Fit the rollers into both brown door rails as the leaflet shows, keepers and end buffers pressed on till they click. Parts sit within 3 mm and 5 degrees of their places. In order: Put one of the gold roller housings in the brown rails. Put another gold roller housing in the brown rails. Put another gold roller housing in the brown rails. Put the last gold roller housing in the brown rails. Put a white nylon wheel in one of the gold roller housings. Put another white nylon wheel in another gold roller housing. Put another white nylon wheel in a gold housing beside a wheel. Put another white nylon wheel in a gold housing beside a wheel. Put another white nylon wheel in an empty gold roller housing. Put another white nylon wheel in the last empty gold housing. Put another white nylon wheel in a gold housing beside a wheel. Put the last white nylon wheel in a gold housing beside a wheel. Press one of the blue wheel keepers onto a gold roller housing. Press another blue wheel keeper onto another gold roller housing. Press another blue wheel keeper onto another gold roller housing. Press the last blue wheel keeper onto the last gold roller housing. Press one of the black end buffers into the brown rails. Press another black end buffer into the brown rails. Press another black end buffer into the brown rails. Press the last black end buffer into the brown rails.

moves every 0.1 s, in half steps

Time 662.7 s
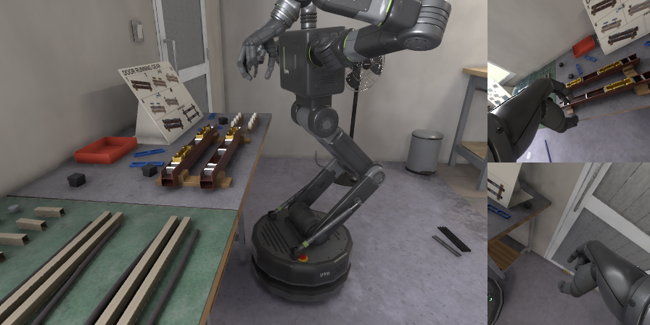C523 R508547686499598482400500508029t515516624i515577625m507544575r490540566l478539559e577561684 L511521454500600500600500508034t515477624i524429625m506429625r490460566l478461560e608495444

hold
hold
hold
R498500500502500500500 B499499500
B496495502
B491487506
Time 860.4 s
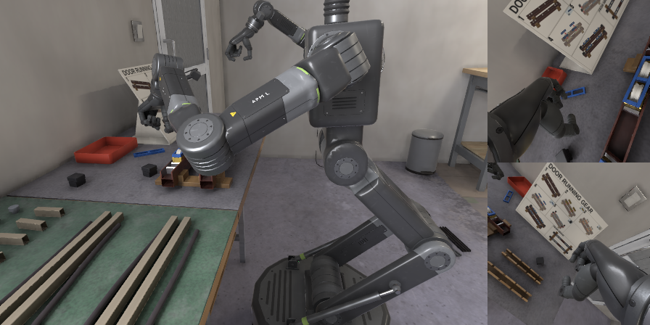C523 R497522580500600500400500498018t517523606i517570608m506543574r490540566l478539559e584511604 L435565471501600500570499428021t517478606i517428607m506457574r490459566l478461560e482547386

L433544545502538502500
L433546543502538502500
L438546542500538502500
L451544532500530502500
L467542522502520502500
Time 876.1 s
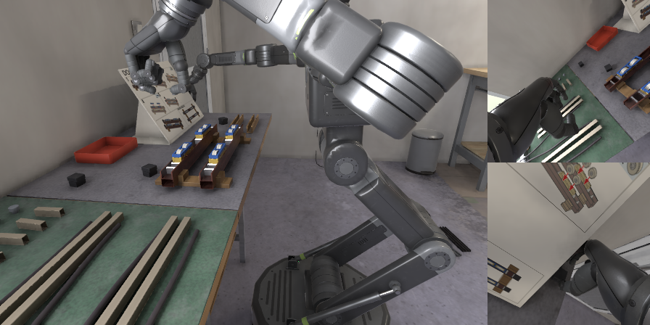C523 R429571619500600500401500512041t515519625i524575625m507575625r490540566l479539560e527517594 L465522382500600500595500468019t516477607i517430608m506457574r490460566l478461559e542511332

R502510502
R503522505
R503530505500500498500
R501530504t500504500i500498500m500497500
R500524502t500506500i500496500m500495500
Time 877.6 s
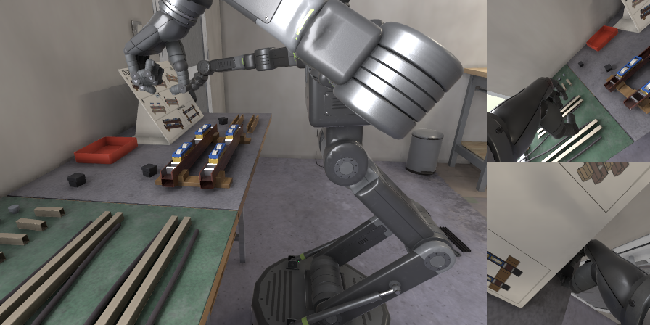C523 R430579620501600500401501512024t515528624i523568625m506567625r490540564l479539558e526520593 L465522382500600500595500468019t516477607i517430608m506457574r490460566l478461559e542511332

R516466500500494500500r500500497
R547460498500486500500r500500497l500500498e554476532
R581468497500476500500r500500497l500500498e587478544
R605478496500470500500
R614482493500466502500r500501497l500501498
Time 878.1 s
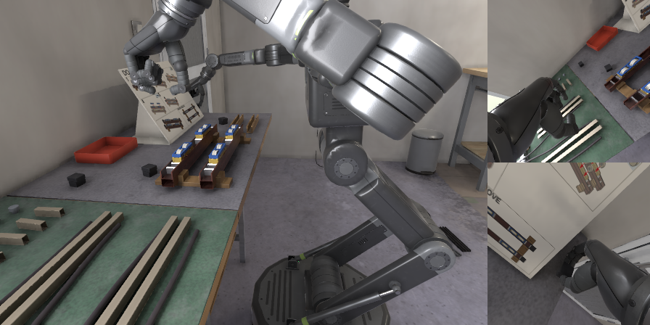C523 R443572620500600501400500498024t515528624i523568625m506567625r490540559l479540554e540516600 L465522382500600500595500468019t516477607i517430608m506457574r490460566l478461559e542512332

R614486479498462500500
R604484462498460500500
R587484437498458498500t502527490r500501498l500501498
R572484417498460500500
R554486398498460498500
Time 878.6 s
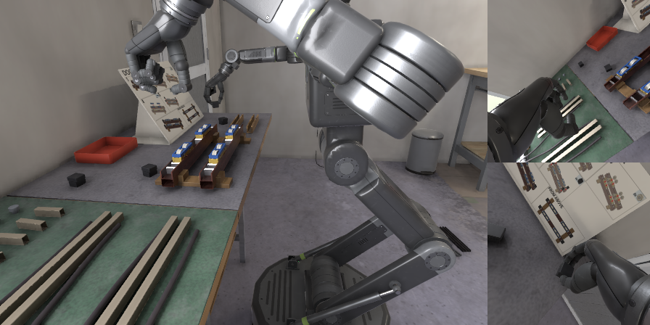C523 R466568609500600501406500466024t515528624i523568625m506567625r490542556l478541551e563515605 L466522382500600500595500468019t516477607i517430608m506457574r490460566l478461559e542512332

R543486391498462500500r499502499
R536486388498462498500
R532486387498464498500
R528486385498464500500
R528488385498464500500
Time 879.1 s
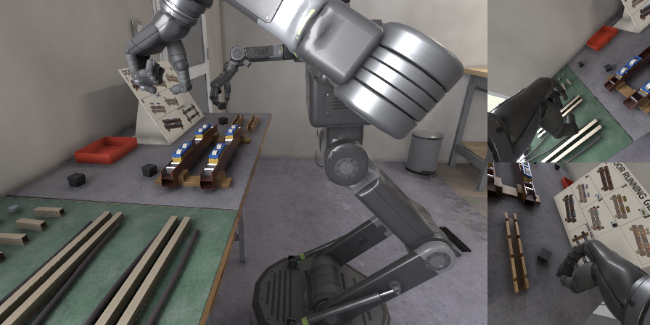C523 R476565582500600501421500439024t515528624i523568625m506567625r490543556l478542551e570514605 L466522382500600500595500468019t516477607i517430608m506457574r490460566l478461559e542512332

R530488385498464500500
R530486385498464498500
R527486389498464500500e476498501
R527488389498464500500e470496500
R530488387498466500500
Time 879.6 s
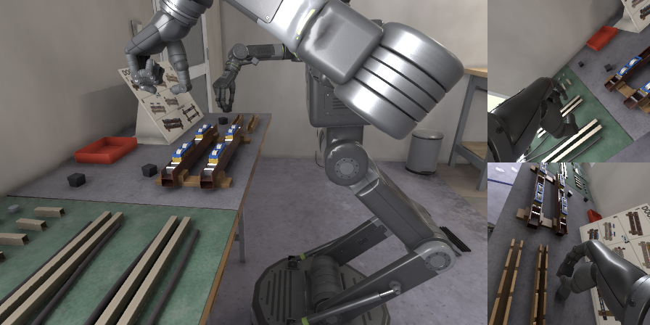C523 R482562557500600500440500420024t515528624i523568625m506567625r490543556l478542551e566513605 L466522382500600500595500468019t516477607i517430608m506457574r490460566l478461559e542512332

R530488385500466498500
R530486387500464500500
R527486389500464500500
R529488391498466500500
R526490397498468500500e426498484
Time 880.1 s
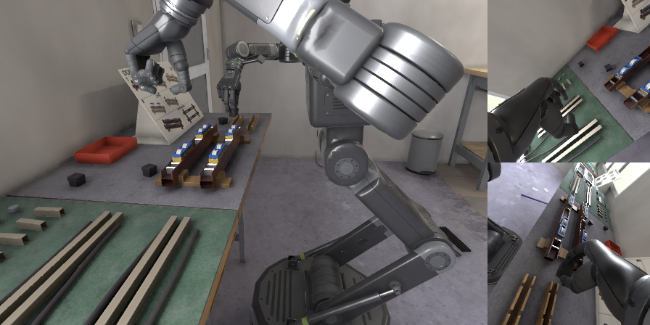C523 R491559527500600501469501405024t515528624i523568625m506567625r490543556l478542551e551514603 L466522382500600500595500468019t516477607i517430608m506457574r490460566l478461559e542512332

R522498416498474500500e432498481
R516510440498480500500e448500483
R508518471
R503518490
R502512500500500500500
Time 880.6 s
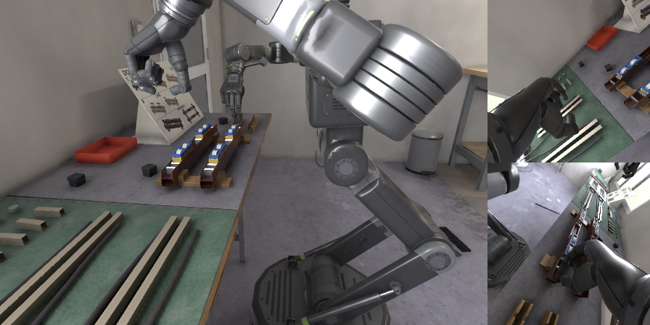C523 R494561514500600500483500401024t515528624i523568625m506567625r490543556l478542551e541515600 L466522382500600501595500468019t516477607i517430608m506457574r490460566l478461559e541512332

hold
R500500502
hold
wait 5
R498500502
hold
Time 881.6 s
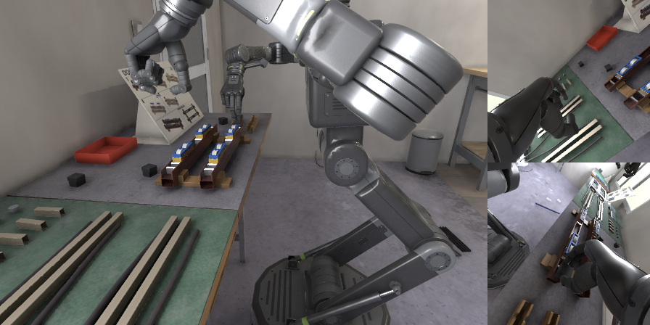C523 R494562514500600500483500401024t515528624i523568625m506567625r490543556l478542551e541515600 L466522382500600500595500468019t516477607i517430608m506457574r490460566l478461559e541512332

hold
hold
R499504504500496498500
R499510504500494498500
R499514504
R500516502t501527491
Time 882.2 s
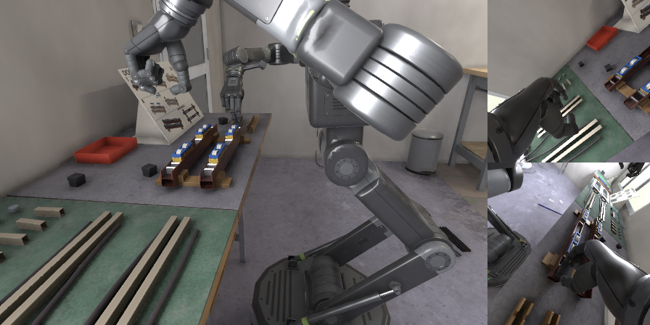C523 R494564514501600500486501401024t515528624i523568625m506567625r490543556l478542551e541516600 L466522382500600500595500468019t516477607i517430608m506457574r490460566l478461559e541512332

R500518502
R500518502
R500518502
R500516502
R498512502
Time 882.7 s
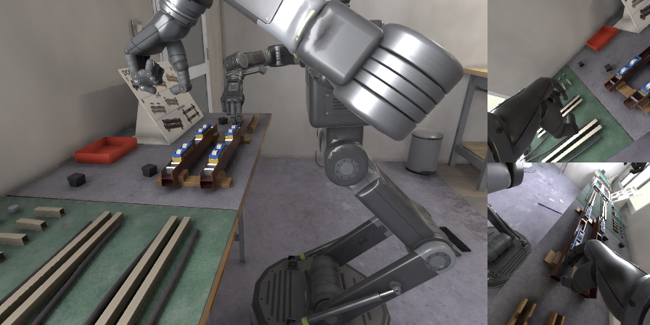C523 R494568514501600500486500401024t514528624i523567625m506567625r490543556l478542551e541517600 L466522382500600500595500468019t516477607i517430608m506457574r490460566l478461559e541512332

R498510502
hold
hold
R498502502
R498498502
R498496502
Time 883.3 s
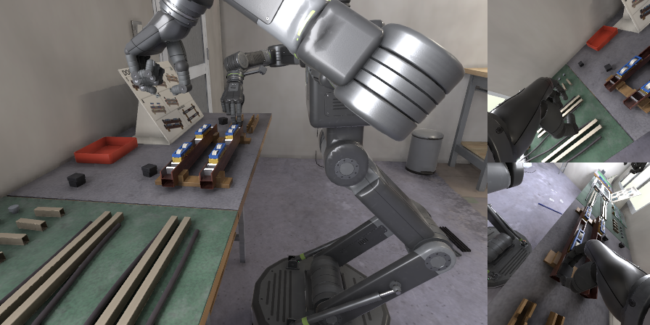C523 R494568514501600500486500401024t514528625i523567625m506567625r490543556l478542551e541518600 L466522382500600500595500468019t516477607i517430608m506457574r490460566l478461559e541512332

R498494502
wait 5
R498498502
R498500502t501521493i499490497m500490496
Rt500507498i500497499m500496499
Rt500499500i500501500m500501500
Rt500499500i500501500
Rt500499500i500502500m500502500
Rt500498500i500502500m500502500
Rt499493500i500506500m500506500r500499501l500499501
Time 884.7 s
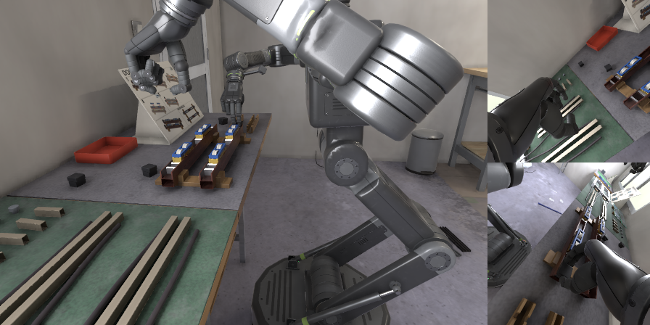C523 R494568514501600500486500401030t515525625i524570625m507570625r490543556l478542551e541518600 L466522382500600500595500468019t516477607i517430608m506457574r490460566l478461559e541512332

Rt500493500r500499502
Rt500496500i500503500m500503500r500498506l501498505
Rr500499504l501499504
R500496502i500499500r500499507l501498504
R500480502r500499505l501499503
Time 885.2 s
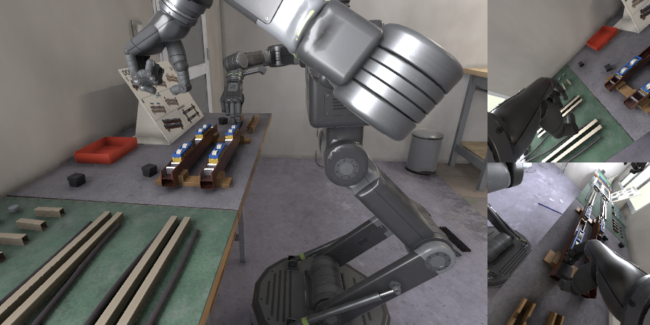C523 R494568514501600500486501401040t515519625i524574625m507574625r490541561l478539556e541518600 L466522382500600500595500468019t516477607i517430608m506457574r490460566l478461559e541512332

R497462508498502500500t500499500i500501500m500501500
R489452535500512500500i500501500l500500502
R479454568500524500500r500500501
R473472593500536500500l500500501
R469492607500540500500l500500501
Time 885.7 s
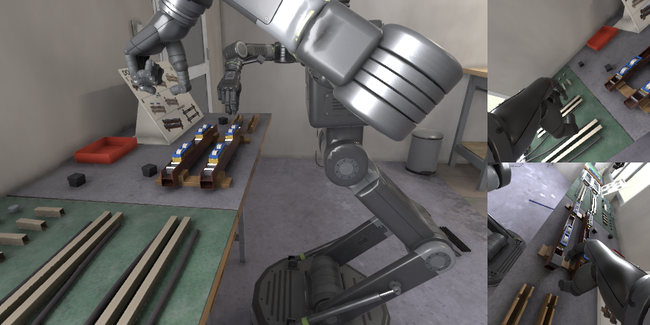C523 R491559523500600500475500403041t515519625i524575625m507575625r490540566l478539558e549514603 L466522382500600501595500468019t516477607i517430608m506457574r490460566l478461559e541512332

R467508610500542500500
R462510612500542500500
R463510610500542500500
R463512610502542500500
R465514610502542500500
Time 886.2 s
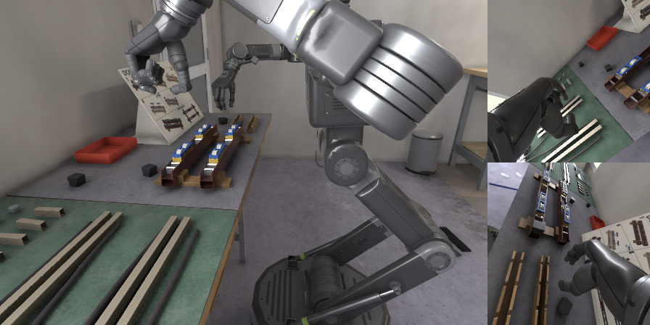C523 R482561552500600500440500420041t515519625i524575625m507575625r490540566l478539559e564514605 L466522382500600500595500468019t516477607i517430608m506457574r490460566l478461559e541512332

R468520605502540500500
R474530583500530500500
R482540554500520500500
R491536525
R497528510502504500500
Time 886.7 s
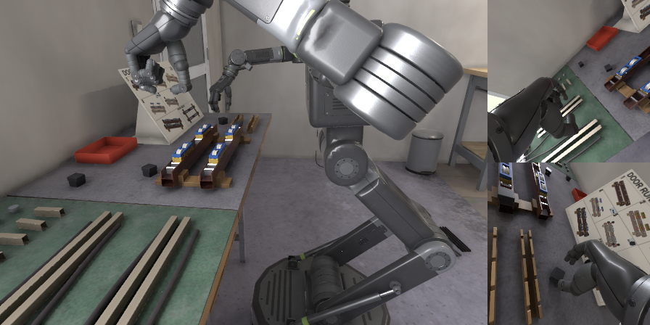C523 R476569569501600499424500435041t515519625i524575625m507575625r490540566l478539559e567515605 L466522382500600500595500468019t516477607i517430608m506457574r490460566l478461559e541512332

hold
hold
hold
R498500500
R498500500
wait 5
R498498498
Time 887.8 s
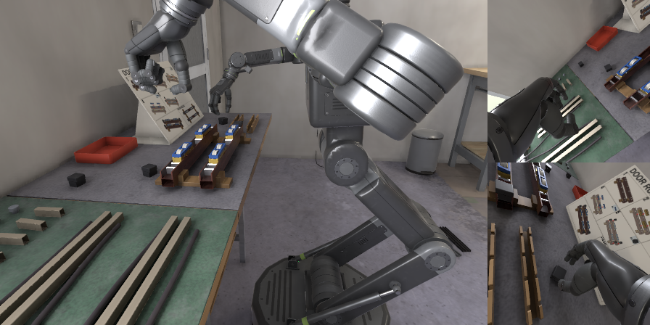C523 R476571570500600500423500436041t515519625i524575625m507575625r490540566l478539559e567515605 L466522382500600500595500468019t516477607i517430608m506457574r490460566l478461559e541512332

hold
hold
hold
R502510500
R502522498500500502500
R502532498
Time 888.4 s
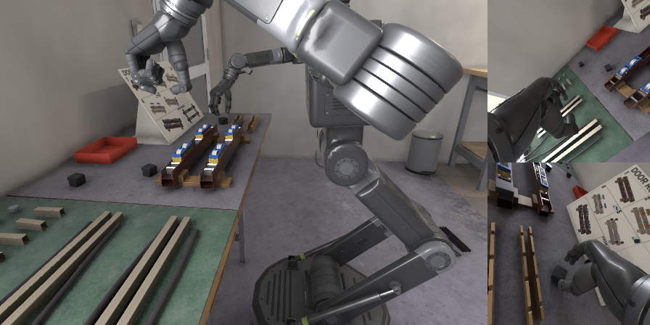C523 R476572569500600500423500436041t515519625i524575625m507575625r490540566l478539559e567515605 L466522382500600500595500468019t516477607i517430608m506457574r490460566l478461559e541512332

R500530500t500504500i500498500m500497500
R500524502t500506500i500496500m500495500e496494501
R500518500m500495500e496496499
Rt500505500i500496501m500495500
Rt500505500i500496501m500495500
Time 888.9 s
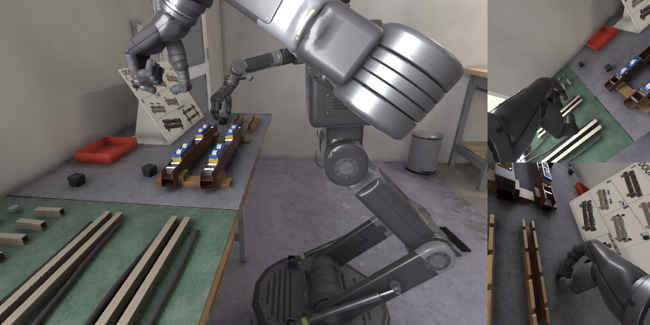C523 R476578569500600500423500436031t515524625i524571625m507570625r490540566l478539559e567515605 L466522382500600500595500468019t516477607i517430608m506457574r490460566l478461559e542512332

Rt500505500i500495500m500495500
Rt500500499i500493500m500499500
Rt500506499i500496499m500497499
Rt502518495i499492498m499492497r500500498l501501498
Rt503529491i498489496m499488495r500500497l501501497
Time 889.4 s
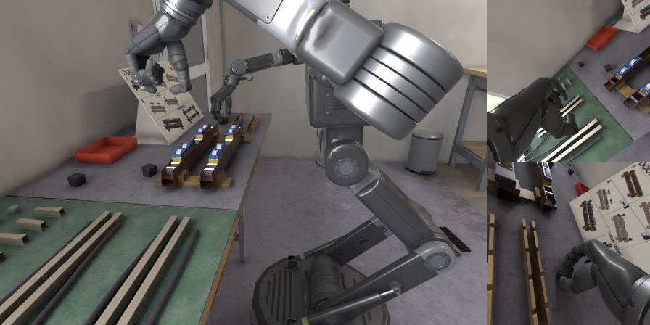C523 R476578569500600500423500436026t515526625i524567626m507567626r490540566l478539559e567515605 L466522382500600500595500468019t516477607i517430608m506457574r490460566l478461559e542512332

R498498500t504531489i498486495m499486494
R498484498i498485495r500500497l501501498
R497468490498496500500r500500497l501501498
R495456463500484500500t503529489l500501498
R491458434500474500500r500500497l500500498
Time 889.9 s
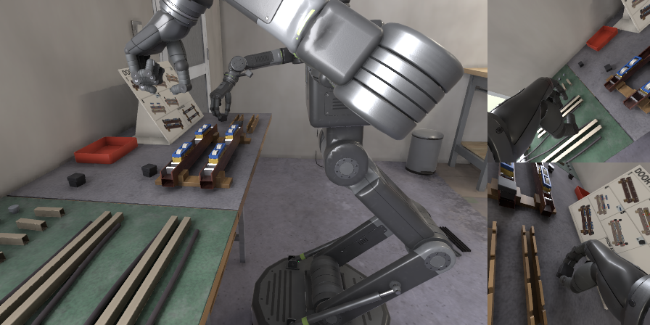C523 R476573566500600499426499433024t515528624i523567625m506567625r490541561l479540555e566515605 L466522382500600500595500468019t516477607i517430608m506457574r490460566l478461559e541512332

R486464413500466500500
R485468405500462500500r500501497l500501498
R485470401500460498500
R485470401500460500500e423500485
R485470401500460500500r500501498l500501498e418494481
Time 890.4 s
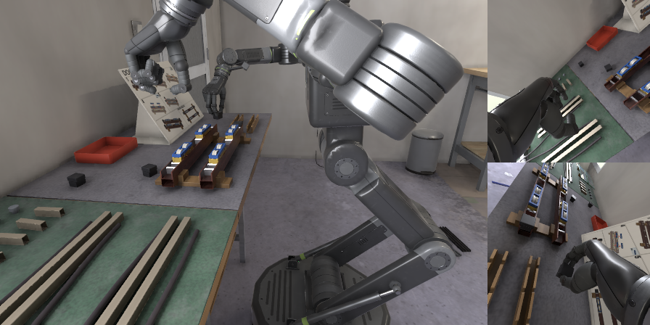C523 R473565544500600500450500413024t515528624i523567625m506567625r490541558l478541552e550516603 L466522382500600500595500468019t516477607i517430608m506457574r490460566l478461559e541512332

R485470403500462500500
R487472405500462498500
R486474411498464500500
R490488428498472500500
R493502451498480500500
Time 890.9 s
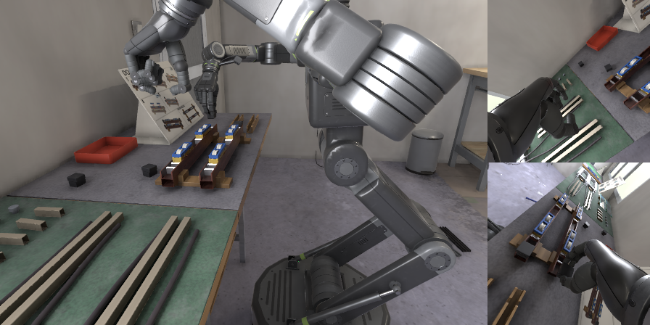C523 R470559521500600500479500402024t515528624i523567625m506567625r490542556l478542551e530515596 L465522382500600500595500468019t516477607i517430608m506457574r490460566l478461559e541512332

R497514475
R501516492
R502512502500500502500
hold
hold
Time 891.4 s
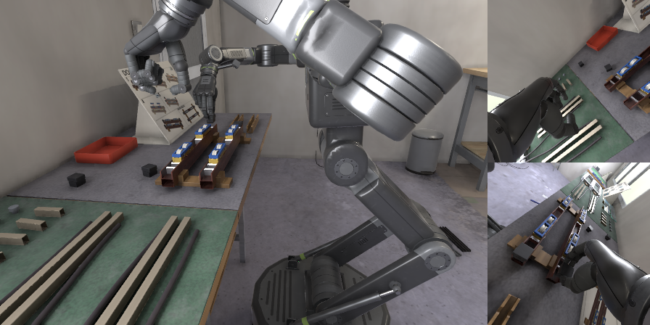C523 R469562518500600500483500401024t515528624i523567625m506567625r490542556l478542551e528517594 L466522382500600500595500468019t516477607i517430608m506457574r490460566l478461559e541512332

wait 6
R502498502
hold
hold
hold
R502502502500496498500
R504506503501494496500
R504508503
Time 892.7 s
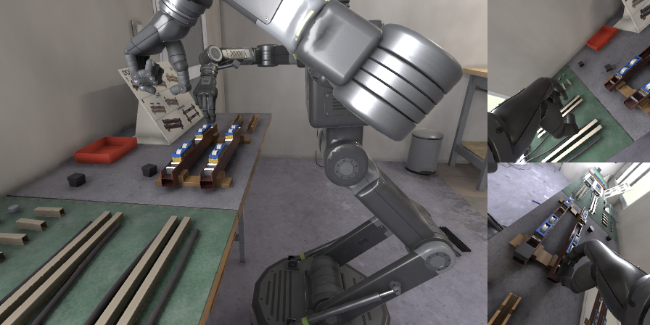C523 R470563518501600500485500401024t515528624i523567625m506567625r490542556l478542551e527517594 L466522382500600500595500468019t516477607i517430608m506457574r490460566l478461559e541512332

R502508502500498498500
R500510502
R500514502
R502516500e498500498
R502518500
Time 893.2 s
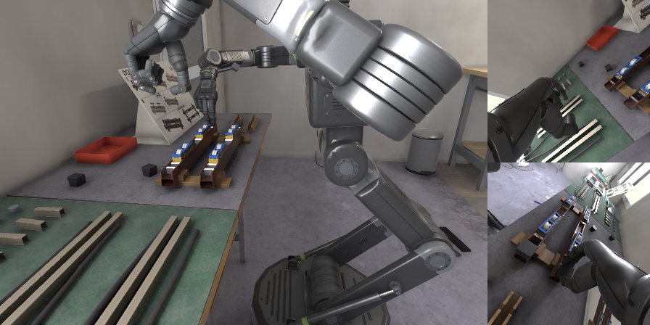C523 R470566518502600500486500401024t515528624i523567625m506567625r490542556l478542551e527518594 L465522382500600501595500468019t516477607i517430608m506457574r490460566l478461559e541512332

R502516500
R502518502
R500512502
R500508502
R500510502
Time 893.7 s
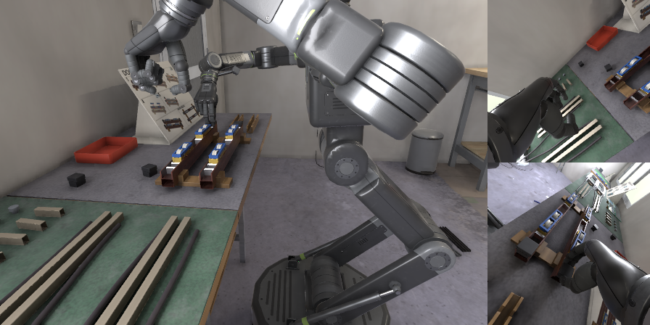C523 R470569518502600500486500401024t515528624i523567625m506566625r490542556l478542551e527519594 L466522382500600501595500468019t516477607i517430608m506457574r490460566l478461559e542511332

R500508502
R500504502
R502500502
R502496502
R502494502
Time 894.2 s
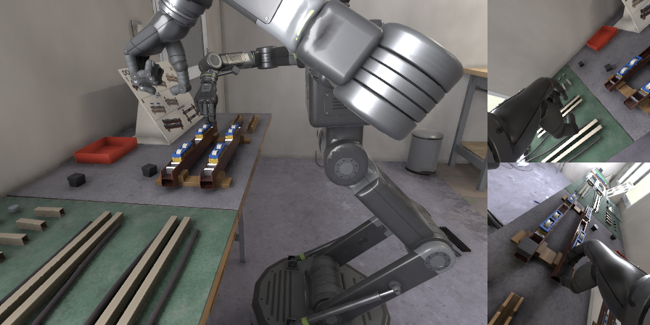C523 R470569518502600500486500401024t515527624i523567625m506566625r490542556l478542551e527519594 L465522382500600500595500468019t516477607i517430608m506457574r490460566l478461559e542512332

hold
hold
R500494502500500500500
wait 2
R502498502
R502500502t502522493i499489497m500489496r500501500
Rt500508498i500496499m500496499
Rt500499500i500501500m500501500r500499500
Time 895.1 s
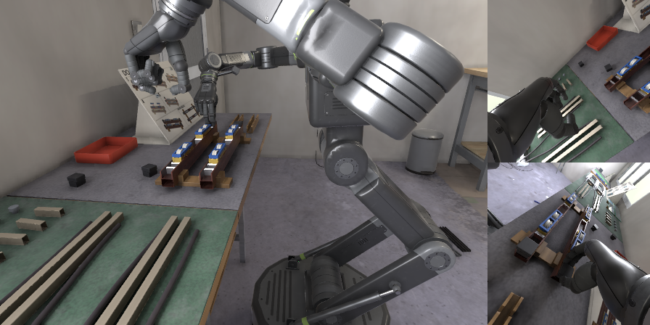C523 R470569518502600500486500401025t515527624i524567625m506567625r490543556l478542551e527519594 L465522382500600501595500468019t516477607i517430608m506457574r490460566l478461559e542511332

Rt500499500i500501500r500499500
Rt500498500i500502500m500502500
Rt500498500i500502500m500502500
Rt500494500i500506500m500505500r500500501l500499501
Ri500508500m500506500r500498503l501497503
Ri500508500m500503500r500499506l500499504
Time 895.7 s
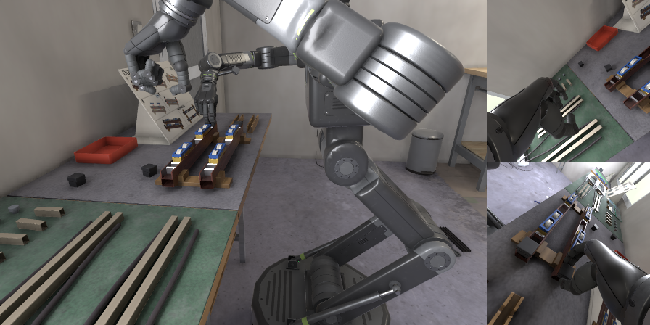C523 R470569518502600500486500401037t515521625i524573625m506573626r490541557l478541552e527519594 L466522382500600500595500468019t516477607i517430608m506457574r490460566l478461559e542511332

Ri500506500r500499504l501498504
R500496500r500500503l500499506
R500482500r500500502
R499464496i501500500m500501500r500500502
R487452474500504500500i500497500r500500502
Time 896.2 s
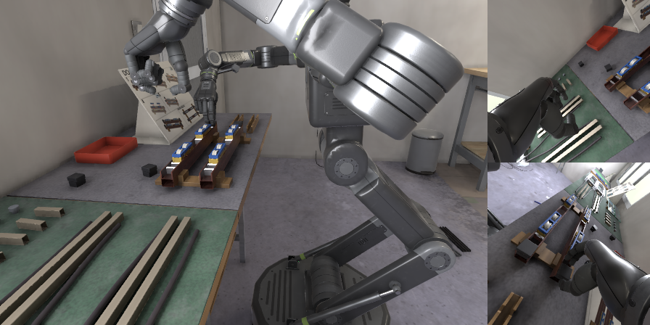C523 R470566518502600500486500401042t515519625i524578625m506574626r490540563l478539559e527518594 L465522382500600500595500468019t516477607i517430608m506457574r490460566l478461559e542511332

R475450448500506500500r500500502l501500501e453474471
R462464422500510500500r500500502e435476457
R456484405500512500500e429484446
R453502399500514502500i500499500r500500501e424494435
R452504396500514502500e427494429
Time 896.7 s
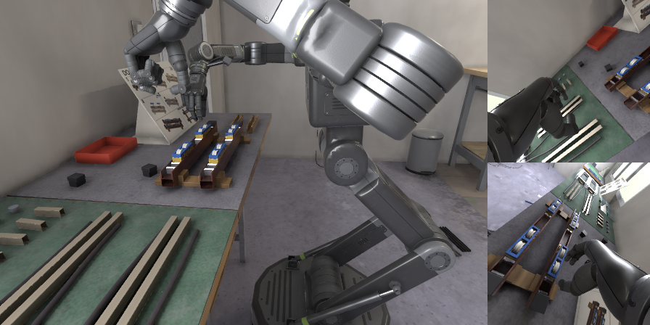C523 R461559499502600500478501402041t515519625i524575625m506575626r490540565l479539560e512514583 L465522382500600500595500468019t516477607i517430608m506457574r490460566l478461559e542511332

R453506399500514502500e431494426
R453504401500514502500e436494421
R453506399500514502500e441494417
R453506401500514502500e445494412
R451506400499514504500e450496406
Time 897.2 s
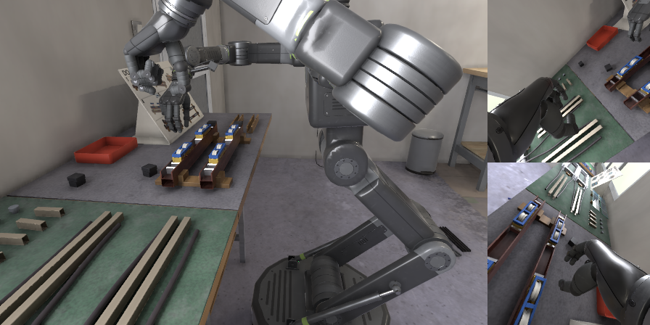C523 R450561474502600500467501406040t515519625i524575625m506575626r490540566l479539560e497512562 L465522382500600500595500468019t516477607i517430608m506457574r490460566l478461559e541512332

R451504400499512504500e457496403
R453506399500512502500e460498394
R453506399500514502500e468500393
R455510403500514502500e475504390
R458518409497512504500e482510395
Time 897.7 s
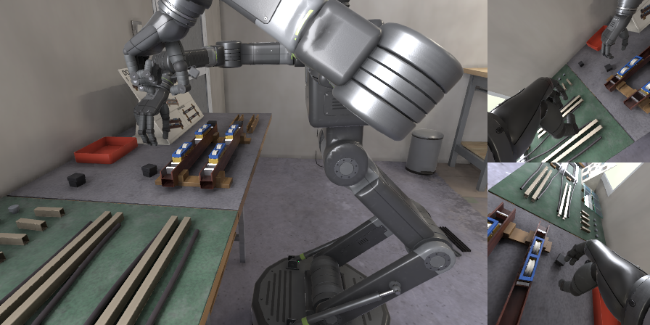C523 R439562451501600501458501409040t515519625i524575625m506575626r490540566l479539560e488512537 L465522382500600500595500468019t516477607i517430608m506457574r490460566l478461559e541511332

R469528433497510504500
R481536461500506502500
R490534486
R496524497
R500512502
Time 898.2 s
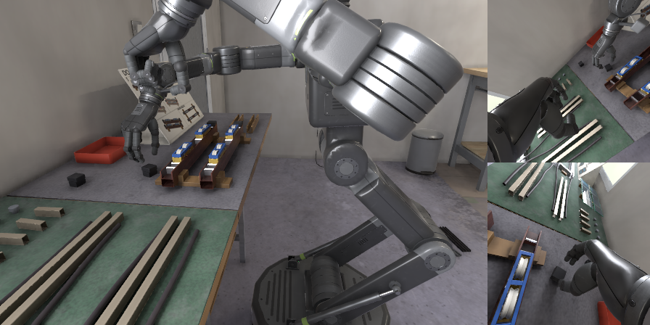C523 R433570439501600500453501412041t515519625i524575625m506575626r490540566l479539560e487516525 L465522382500600500595500468019t516477607i517430608m506457574r490460566l478461559e541511332

hold
hold
hold
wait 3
R504508503500502502500
R504520503
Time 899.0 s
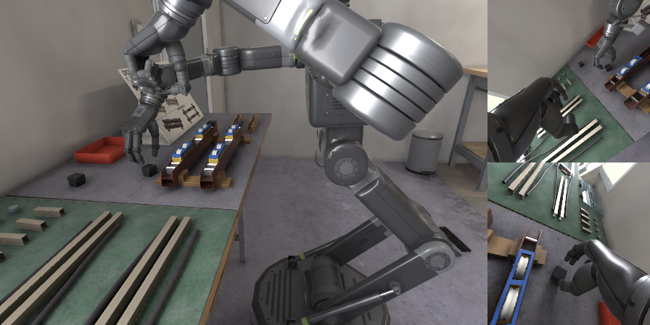C523 R433571439500600500453500412041t515519625i524575625m506575626r490540566l479539560e487517525 L465522382500600501595500468019t516477607i517430608m506457574r490460566l478461559e541511332

R504528503
R501526504498502500500t500503500i500497500m500497500
R502522502t500505500i500495500m500494500
R502516502t500505500i500495500
R502508500t500505500i500495500m500494500
